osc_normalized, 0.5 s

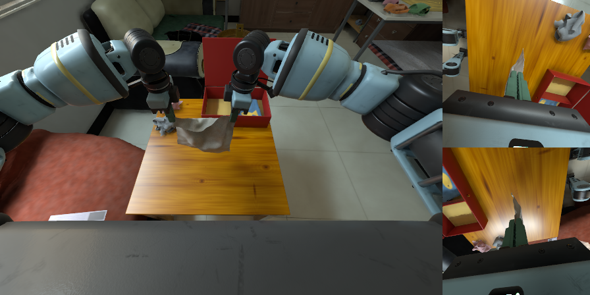R 561 -40 842, 0 14 -99, -100 1 1, 2. L 560 169 844, 0 0 -100, 100 2 0, 2. Base. Head 0 58. Camera 207 0 1217, 53 0 -85, 0 -100 0

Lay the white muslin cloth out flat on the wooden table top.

[0.005, -0.004, 0.036, -0.040, -0.006, -0.005, 0.90, 0.014, 0.009, -0.011, 0.000, -0.004, -0.045, 0.96, 0.000, 0.000, 0.000, 0.000, 0.000]
